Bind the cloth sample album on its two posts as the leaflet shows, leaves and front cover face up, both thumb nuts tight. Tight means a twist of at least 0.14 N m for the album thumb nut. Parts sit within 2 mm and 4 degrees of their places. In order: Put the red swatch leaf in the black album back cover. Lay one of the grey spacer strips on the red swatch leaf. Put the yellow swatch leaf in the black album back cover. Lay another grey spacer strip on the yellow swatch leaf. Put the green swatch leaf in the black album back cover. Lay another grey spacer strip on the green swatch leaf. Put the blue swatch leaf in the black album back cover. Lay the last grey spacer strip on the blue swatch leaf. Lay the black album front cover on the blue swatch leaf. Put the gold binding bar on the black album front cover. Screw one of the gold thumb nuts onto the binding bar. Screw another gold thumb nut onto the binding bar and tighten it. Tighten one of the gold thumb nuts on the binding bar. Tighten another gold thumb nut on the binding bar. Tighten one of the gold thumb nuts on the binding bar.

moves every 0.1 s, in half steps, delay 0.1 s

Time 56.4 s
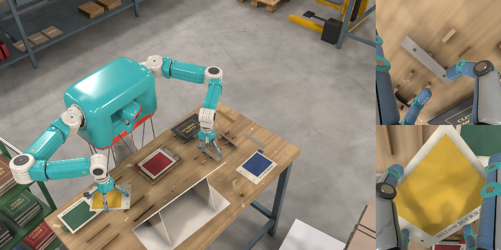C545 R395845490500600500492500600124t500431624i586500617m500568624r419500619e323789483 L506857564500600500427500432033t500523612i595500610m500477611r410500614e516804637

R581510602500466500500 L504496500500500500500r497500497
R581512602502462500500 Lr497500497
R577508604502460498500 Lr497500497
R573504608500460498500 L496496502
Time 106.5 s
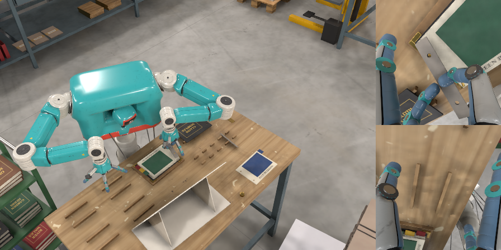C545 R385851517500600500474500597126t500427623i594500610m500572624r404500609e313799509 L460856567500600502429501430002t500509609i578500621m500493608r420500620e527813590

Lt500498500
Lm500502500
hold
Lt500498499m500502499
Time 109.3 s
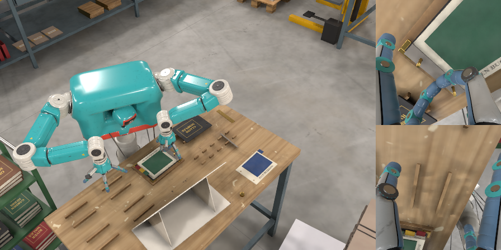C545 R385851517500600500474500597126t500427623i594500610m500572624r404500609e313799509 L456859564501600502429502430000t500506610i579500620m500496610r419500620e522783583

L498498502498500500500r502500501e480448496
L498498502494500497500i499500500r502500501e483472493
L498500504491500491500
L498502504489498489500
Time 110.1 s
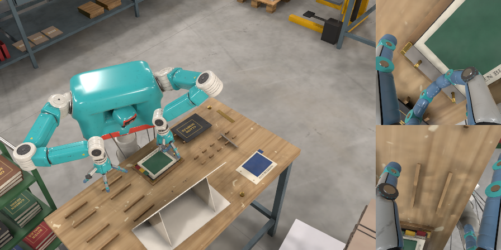C545 R385851517500600501474500597126t500427623i595500610m500572624r404500609e313799509 L455861564510599490429501429000t500506610i577500621m500496610r423500621e508764576

L500498498489498493500e263364502
L507492491487496493500e261406524
R498496502498500500500 L508494499493498493500e288456532
R500496502 L506498505500498494500e365490523
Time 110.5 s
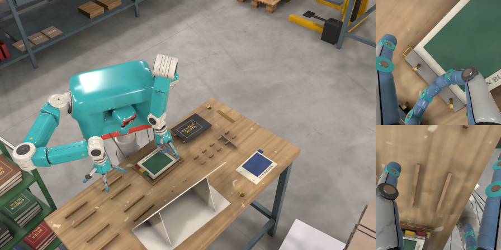C545 R385851517500600500474500597126t500427623i595500610m500572624r404500609e313799509 L454861563516597483429499429000t500506610i577500621m500496610r422500620e462738575

hold
L502498502500498498500
Lr502500501
hold
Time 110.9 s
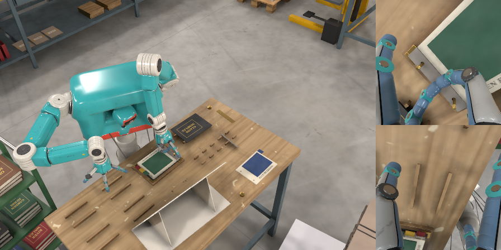C545 R385851517500600500474500597126t500427623i595500610m500572624r404500609e314799509 L456862564519597484430502428000t500506610i577500621m500496610r420500620e445737578

hold
L500494502502502504500t500498499m500504498r502500501e520496500
L500488502504502506500t500510508i505500498m500490509r498500499e540490503
L500482504507500509500t500540517i511500494m500458518r493500496e565484509
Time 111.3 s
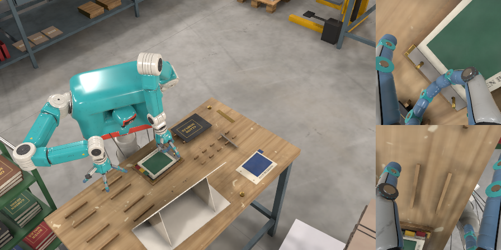C545 R385851517500600500474500597126t500427623i595500610m500572624r404500609e314799509 L455861564518597485430502429000t500506611i577500621m500496610r421500620e446736578

L498478504511500513500t500559513i515500491m500436513r486500491e579482513
L498474502513502515500t500554504i513500491m500445505e588486517
L498474500515504515500t500532496i509500493m500465496r491500493e604494517
L496476500515514515500t500513496i505500496r494500495e626512516
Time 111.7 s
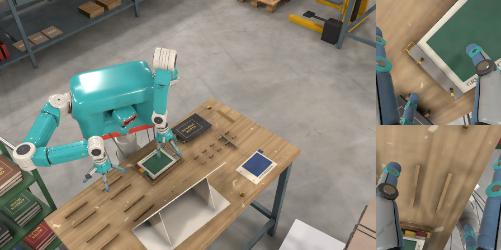C545 R385851517500600500474500597126t500427623i595500610m500572624r404500609e313799509 L455857564508599492429501429114t500565626i593500612m500437627r409500613e462733581

L494478497513534513500
L487480491509558507500m500497499
L477484488504578502500
L471486486502590500500
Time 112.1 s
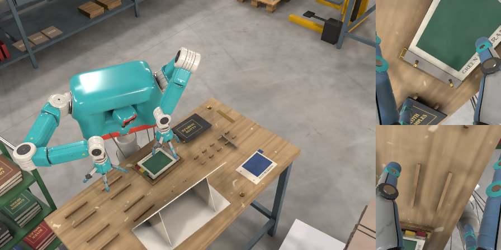C545 R385851517500600500474500597126t500427623i595500610m500572624r404500609e313799509 L453853563500600499411500454126t500572623i596500609m500428624r405500609e485737583

L471488484502594500500e519522484
L473488484500594500500e511520483
L471488486500594500500e509520483
R498498502 L473490486500590502500e509522483
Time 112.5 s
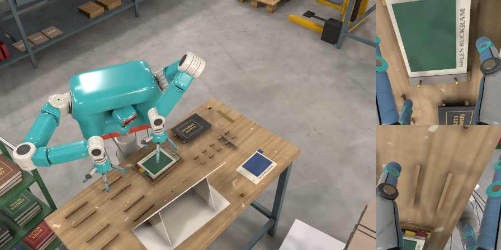C545 R385851517500600500474500597126t500427623i595500609m500572624r404500609e313799509 L446851559501600500402501521126t500573623i596500609m500427623r404500609e489742580

L475490488500580502500
L481490490500562500500
L490494495500538500500
L494496499500518500500
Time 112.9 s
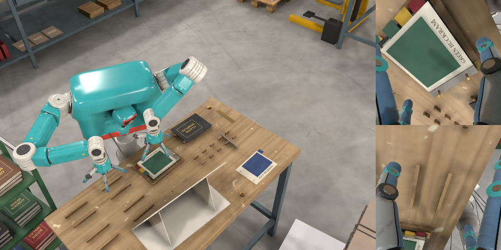C545 R385851517500600500474500597126t500427623i595500609m500572624r404500609e313799509 L442850557500600500428500569126t500573623i596500609m500427623r404500609e491746577

hold
hold
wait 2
Ri501500499
L500498504
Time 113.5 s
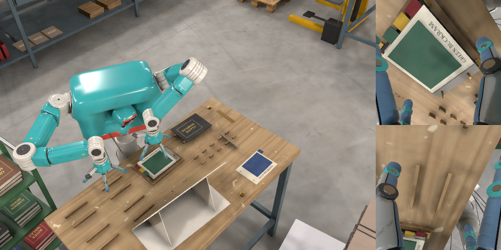C545 R385851517500600500474500597126t500427623i596500609m500572624r404500609e313799509 L441850556500600500429500571126t500573623i596500609m500427623r404500609e491746576

hold
hold
hold
Le510508499
Le532532493
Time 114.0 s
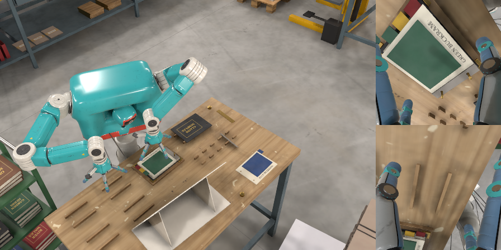C545 R385851517500600500474500597126t500427623i595500609m500572624r404500609e313799509 L441850557500600500429500571126t500573623i596500609m500427623r404500609e491746577

Le549554488
Le553564488
Le547568488
Le543570488
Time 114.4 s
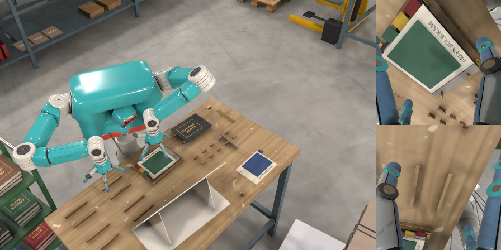C545 R385851517500600500474500597126t500427623i595500610m500572624r404500609e313799509 L441850557500600500429500571126t500573623i596500609m500427623r404500609e500756575

L500496502e537572489
Le533572491
L500498502500502498500e527578490
L500498502e523582490
